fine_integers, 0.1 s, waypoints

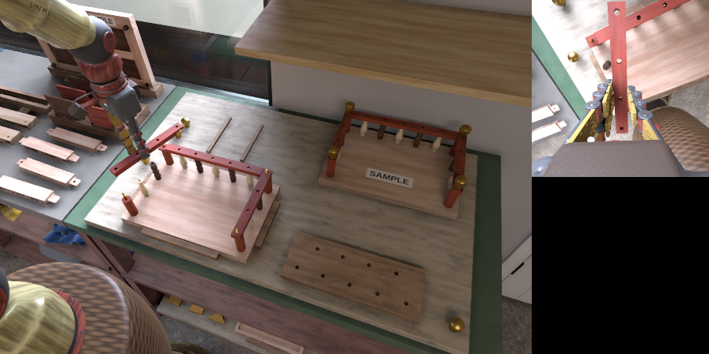R 469 -48 1006, 0 0 -100, -58 -81 0, 21. Camera -93 -439 1623, 62 11 -77, 11 -99 -5
46913,-4847,100592,29882,-9623,-6,2079

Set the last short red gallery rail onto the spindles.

46940,-2769,100246,30629,-7127,78,996
